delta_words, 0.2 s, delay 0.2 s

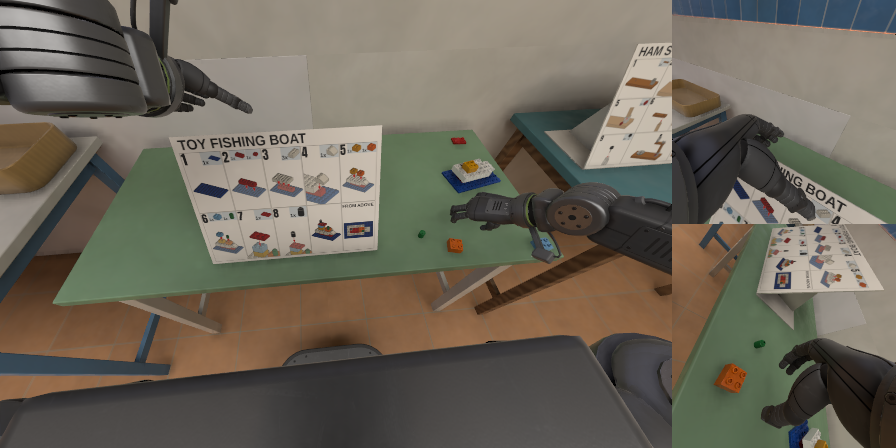R 320 447 305, 16 93 33, -90 0 43, 52, tips 13 7 104, 20 71 105, 5 71 105, -8 33 56, -18 32 50. L -166 171 341, 46 67 58, 79 -1 -61, 81, tips 13 10 103, 18 -89 104, 3 -89 105, -11 -90 102, -24 -88 86. Base. Camera 535, 0 83 56, 100 0 0

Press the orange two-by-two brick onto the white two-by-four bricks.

R left 7 down 21 near 19 ccw 15 open 1t500500500i500501500m500501500r500500500l500500500 L right 0 tipaway 0
